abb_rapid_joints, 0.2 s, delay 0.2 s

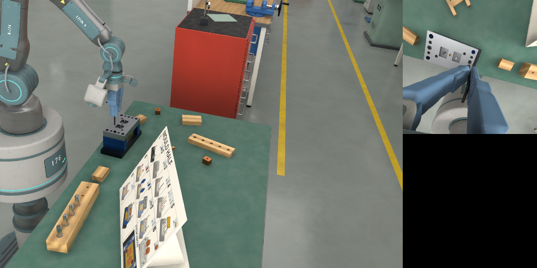R joints -14 3 134 1 44 -168, 367 87 182, 0 1 -100, 2 -100 -1, 4. Torso joints 195. Base. Camera 906 -1093 924, -14 83 -53, 97 23 11
MoveAbsJ [-14.1,2.7,133.5,1.0,43.6,-167.8], vmax, fine, tool0;
g_MoveTo 3.6;
Set_torso [194.6];
Set_base [0.0,0.0,0.0];

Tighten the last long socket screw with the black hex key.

MoveAbsJ [-14.2,5.6,135.2,1.0,38.9,-167.8], vmax, fine, tool0;
g_MoveTo 0.0;
Set_base [0.1,0.1,0.0];
